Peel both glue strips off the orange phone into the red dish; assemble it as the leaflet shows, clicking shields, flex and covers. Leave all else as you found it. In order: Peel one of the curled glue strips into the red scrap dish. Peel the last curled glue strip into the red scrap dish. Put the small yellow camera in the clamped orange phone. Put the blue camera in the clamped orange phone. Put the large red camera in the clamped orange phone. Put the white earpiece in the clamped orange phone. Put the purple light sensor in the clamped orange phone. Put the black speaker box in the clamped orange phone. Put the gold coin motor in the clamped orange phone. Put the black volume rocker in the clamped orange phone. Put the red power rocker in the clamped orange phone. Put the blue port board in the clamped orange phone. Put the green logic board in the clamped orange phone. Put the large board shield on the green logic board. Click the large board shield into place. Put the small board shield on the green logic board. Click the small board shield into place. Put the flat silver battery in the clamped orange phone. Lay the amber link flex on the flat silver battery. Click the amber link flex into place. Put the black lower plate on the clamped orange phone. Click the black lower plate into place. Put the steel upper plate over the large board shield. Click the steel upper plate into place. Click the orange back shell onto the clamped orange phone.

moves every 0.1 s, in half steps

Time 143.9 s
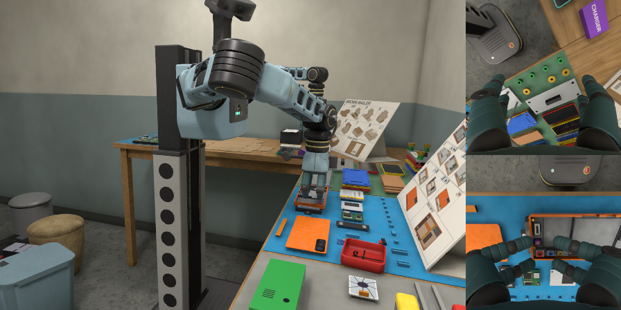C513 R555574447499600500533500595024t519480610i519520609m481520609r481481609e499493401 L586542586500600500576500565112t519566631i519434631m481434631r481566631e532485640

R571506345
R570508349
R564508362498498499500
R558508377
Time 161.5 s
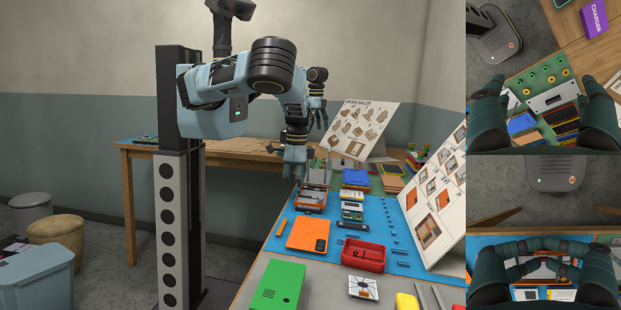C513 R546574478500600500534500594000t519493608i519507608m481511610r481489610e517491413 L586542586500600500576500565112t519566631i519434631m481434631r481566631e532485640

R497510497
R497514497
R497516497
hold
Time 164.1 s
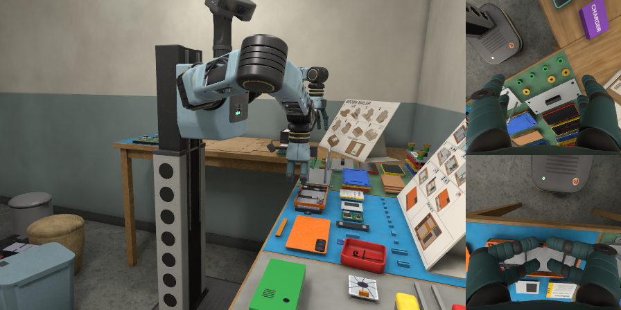C513 R547572471501600501521499598008t519487608i519511608m481512607r481488608e511490408 L586542586500600500576500565112t519566631i519434631m481434631r481566631e532485640

R520504381498418491500t500501499i500498499m500498499r500503499e409508453
R524504368499408489500t500500502i500502502m500501502r500499502e399512454
R525506364501404488500t500500501i500502501r500499501e397520460
R525506362503402488500e403524467
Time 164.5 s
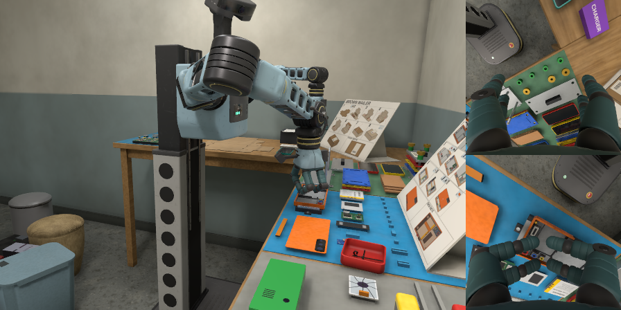C513 R551572451506600503474499597008t519488609i519512609m481512608r481488609e495492400 L586542586500600500576500565112t519566631i519434631m481434631r481566631e532485640

R526508360503402488500e419524478
R525508362503404490500
R524508366505406491500
R523506378504414493500
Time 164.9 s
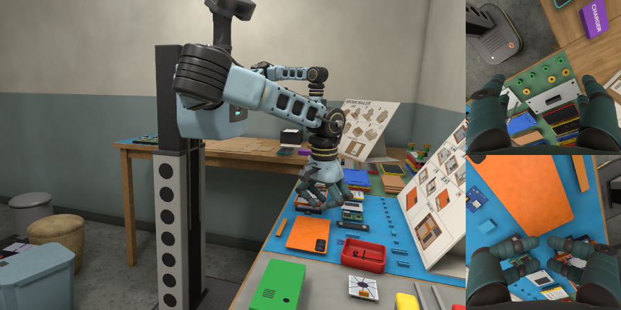C513 R556574430508599510429499570009t519488609i519512609m481512609r481488609e484496397 L586542586500600500576500565112t519566631i519434631m481434631r481566631e532485640

R520506389506422493500
R517506407504434495500
R514506425504446495500
R511510445501464496500
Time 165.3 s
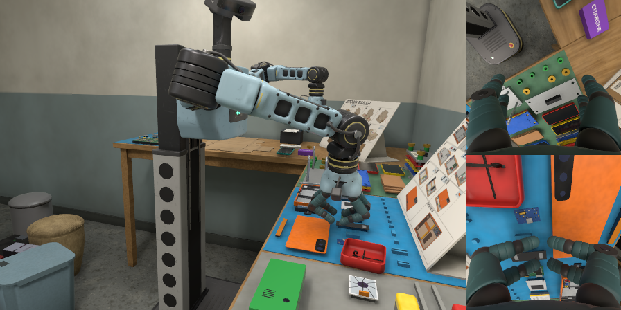C513 R559575414506599516407499537009t519488609i519513609m481512609r481488609e483498397 L586542586500600500576500565112t519566631i519434631m481434631r481566631e532485640

R508512463501480498500
R504510478
hold
hold
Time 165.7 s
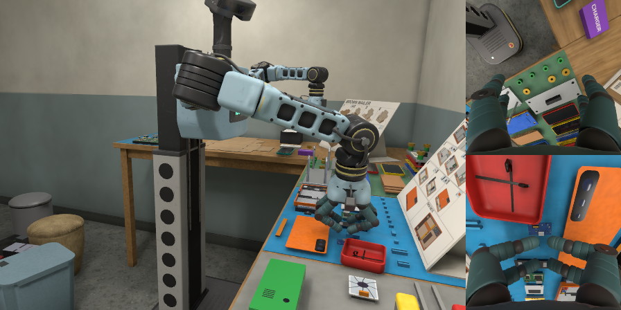C513 R560576409505598517404500529009t519488609i519513609m481512609r481488609e484499397 L586542586500600500576500565112t519566631i519434631m481434631r481566631e532485640

hold
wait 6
R501508502
R505518505
R504524507
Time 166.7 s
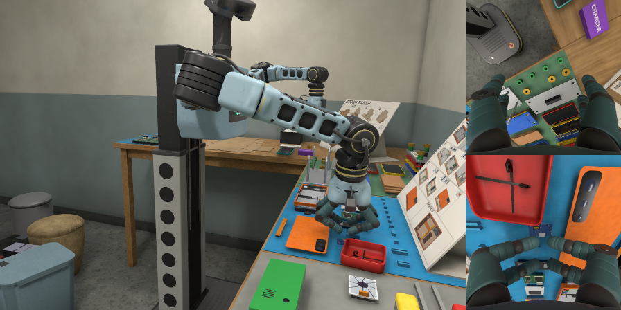C513 R561578409505598517404500529009t519488609i519513609m481512609r481488609e485499397 L586542586500600500576500565112t519566631i519434631m481434631r481566631e532485640

R504526507
hold
R499510502
hold
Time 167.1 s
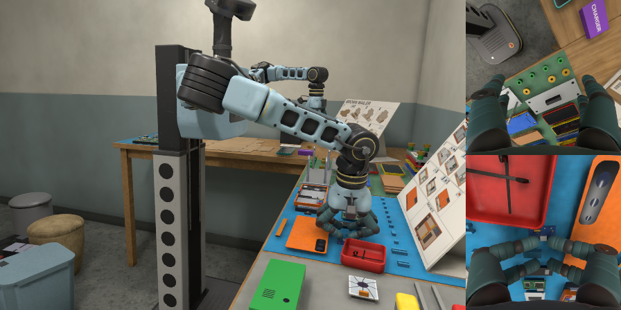C513 R561581410505598517404500529009t519488609i519513609m481512609r481488609e487500397 L586542586500600500576500565112t519566631i519434631m481434631r481566631e532485640

hold
hold
Rt500505500i500495500m500495500r500505500
hold
Rt500505500i500495500m500495500r500505500
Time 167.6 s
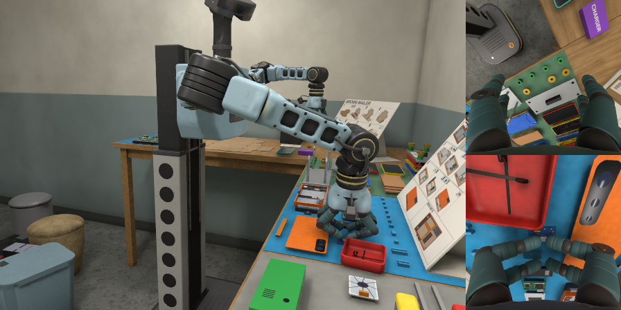C513 R561581410505598517404500529002t519491609i519509609m481509609r481491609e487500397 L586542586500600500576500565112t519566631i519434631m481434631r481566631e532485640

Rt500505500i500495500m500495500r500505500
Rt500501499i500499499m500499499r500501499
Rt500502498i500496497m500497498r500502498
Rt500502497i500496496m500497497r500502497
Rt500503498i500495497m500496497r500504498
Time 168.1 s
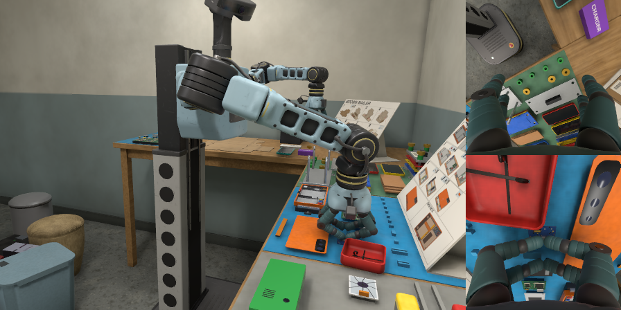C513 R561581410505598517404500529000t519493609i519508609m481506608r481494608e487500397 L586542586500600500576500565112t519566631i519434631m481434631r481566631e532485640

Rr500503498
hold
R498498501
R498488508
R500476516
R501466544
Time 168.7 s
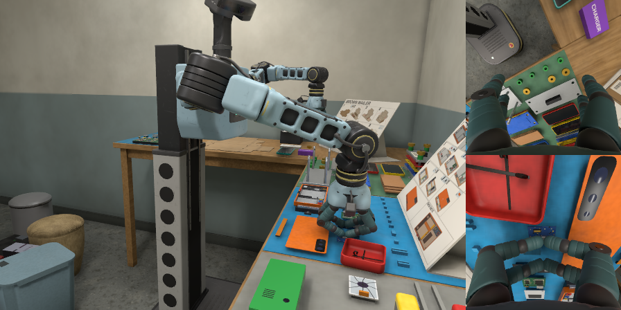C513 R561579411505598517404500529000t519493609i519508609m481506608r481494608e486500397 L586542586500600500576500565112t519566631i519434631m481434631r481566631e532485640

R501462573
R504462607
R505464632500502500500
R507472651
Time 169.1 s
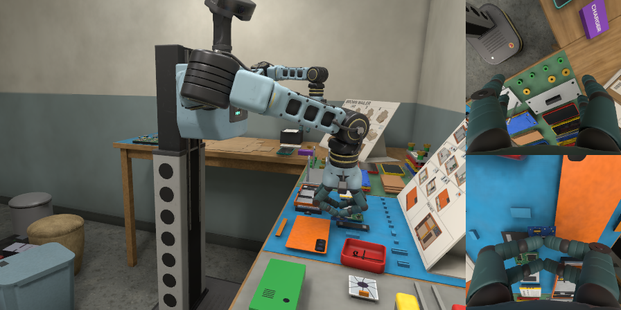C513 R562573428505599516405500530000t519493609i519508609m481506608r481494608e488498398 L586542586500600500576500565112t519566631i519434631m481434631r481566631e532485640

R506480661500504500500e565480520
R506490668e578480525
R506496668502504501500e592484535
R505502665e596484543
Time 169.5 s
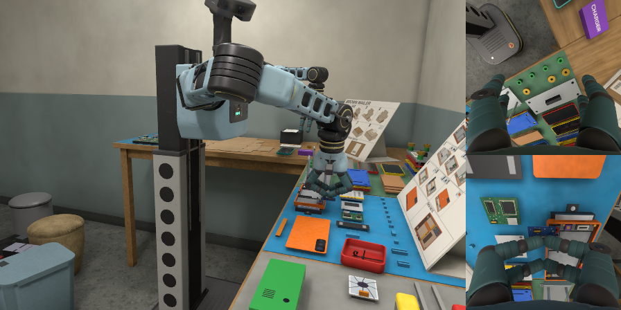C513 R563572450505599515405500531000t519493609i519508609m481506608r481494608e499495401 L586542586500600500576500565112t519566631i519434631m481434631r481566631e532485640

R504504659502504499500
R504506644
R504504630
R504506609502502501500
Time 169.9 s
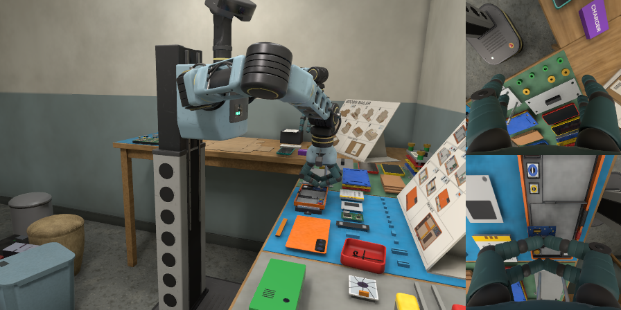C513 R564573477506599515406501533000t519493609i519508609m481506608r481494608e514493410 L586542586500600500576500565112t519566631i519434631m481434631r481566631e532485640

R502506590
R502508567e543498539
R502510546
hold
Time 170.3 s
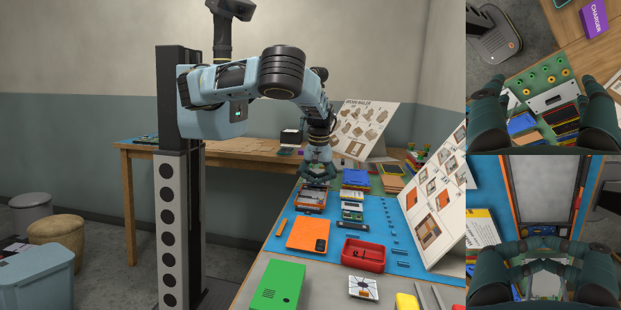C513 R565574488505599516406500534000t519493609i519508609m481506608r481494608e523494417 L586542586500600500576500565112t519566631i519434631m481434631r481566631e532485640

R497504512
hold
R498500499
hold
hold
